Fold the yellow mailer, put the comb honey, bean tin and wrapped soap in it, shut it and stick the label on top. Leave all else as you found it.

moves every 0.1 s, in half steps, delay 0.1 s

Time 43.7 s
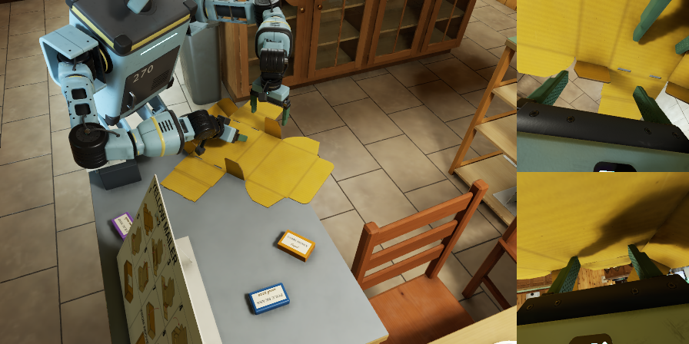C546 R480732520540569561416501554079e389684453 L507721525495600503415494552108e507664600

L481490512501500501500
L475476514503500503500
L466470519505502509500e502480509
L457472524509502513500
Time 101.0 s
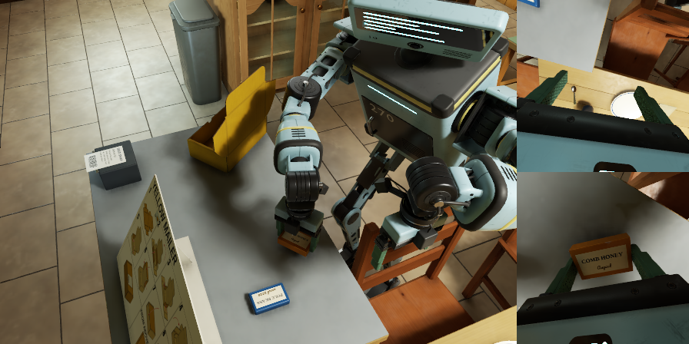C546 R525724408500600500586500450084e529667485 L574685370500600500591500541110e648651379

R537404539500450500500 L460520498
R543406542500444500500 L425538497
R541406544501442499500 L407548494500502500500
R541406544501442499500 L406550493
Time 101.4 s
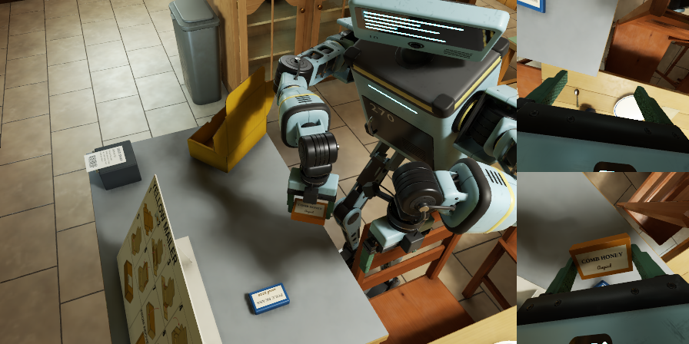C546 R534703416499600500599501483084e522655492 L566689370500600500591500541110e641652379

R544404544501442499500 L407548494
R546404542501442499500 L408548496
R543406542501442499500e506450522 L407548494500502500500e401514539
R543406542501444499500e513440523 L412546495
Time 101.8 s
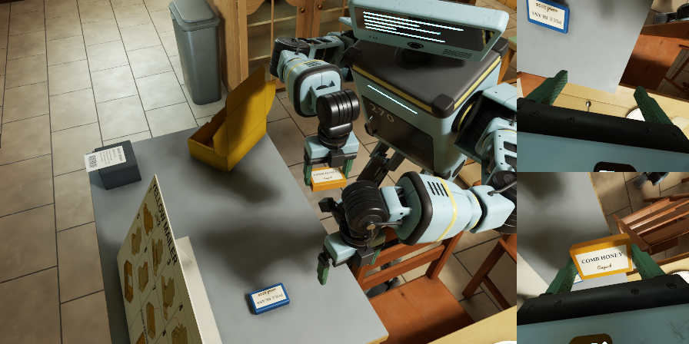C546 R543682425500600500596500526084e521644497 L546699369500600500591500540110e621656384

R543406542500444500500e518434527 L445526498
R540412539500448500500e521438524
R528446526501468499500e513464515 L500500497
hold
